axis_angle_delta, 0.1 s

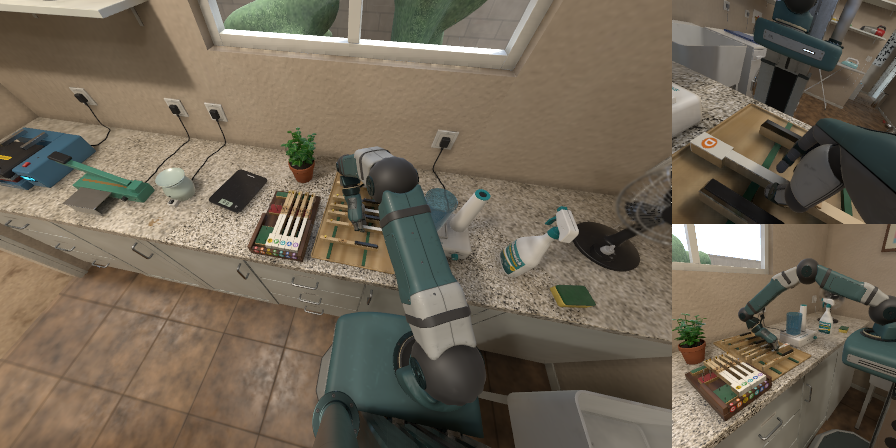R 495 164 39, -1 -37 -93, -100 3 0, 9, tips 15 30 124, 15 63 126, 7 44 74. Base. Head 10 56. Camera 10 185 757, 55 10 -83, 17 -98 0

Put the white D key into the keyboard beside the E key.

position: 0.1 0.0 -0.4; gripper: 0.2; thumb: 0.0 0.5 0.0; index: 0.1 -0.6 0.0; middle: 0.0 0.0 0.0
